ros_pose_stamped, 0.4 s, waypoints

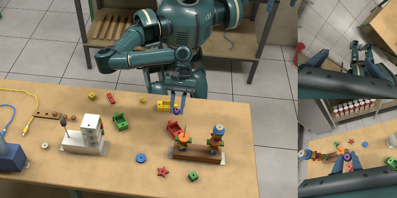R 520 -271 216, 55 -32 -77, -50 -86 1, 24. L 273 315 376, 0 0 -100, 0 -100 0, 110. Base. Camera 1172 -633 1114, -62 24 -75, 36 93 0
right_pose: {position: {x: 0.5199, y: -0.2705, z: 0.2159}, orientation: {x: 0.910, y: -0.243, z: 0.324, w: 0.091}}
right_gripper: {position: 0.0243}
left_pose: {position: {x: 0.2726, y: 0.3151, z: 0.3762}, orientation: {x: -1.000, y: 0.000, z: 0.000, w: 0.001}}
left_gripper: {position: 0.1100}
base: {forward: 0.0000, left: 0.0000, turn_left: 0.000}

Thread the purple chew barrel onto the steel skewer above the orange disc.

right_pose: {position: {x: 0.5545, y: -0.2459, z: 0.2291}, orientation: {x: 0.910, y: -0.235, z: 0.329, w: 0.089}}
right_gripper: {position: 0.0203}
left_pose: {position: {x: 0.2723, y: 0.3143, z: 0.3766}, orientation: {x: -1.000, y: 0.000, z: 0.000, w: 0.001}}
base: {forward: -0.0003, left: -0.0002, turn_left: 0.000}
